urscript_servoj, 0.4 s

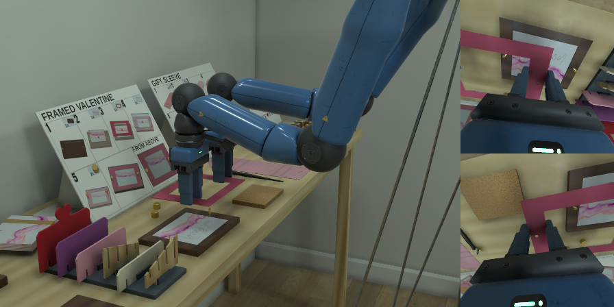R joints -29 25 76 0 -101 24, 523 27 884, 0 0 -100, -9 100 0, 35. L joints -2 12 96 0 -108 7, 506 200 886, 0 0 -100, -9 100 0, 35. Torso joints 731. Base. Camera -221 1296 1371, 47 -83 -28, -87 -49 0
servoj([-0.5014, 0.4338, 1.3336, -0.0011, -1.7647, 0.4114]) # right
rq_move(159) # right
servoj([-0.0347, 0.2108, 1.6695, 0.0034, -1.8802, 0.1264]) # left
rq_move(159) # left
set_torso([0.731])
set_base([0.000, 0.000, 0.0000])

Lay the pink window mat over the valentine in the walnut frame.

servoj([-0.6097, 0.4123, 1.2651, -0.0005, -1.6751, 0.5415]) # right
rq_move(169) # right
servoj([0.0701, 0.1215, 1.6824, 0.0001, -1.8071, -0.0051]) # left
rq_move(169) # left
set_base([0.000, 0.000, 0.0003])
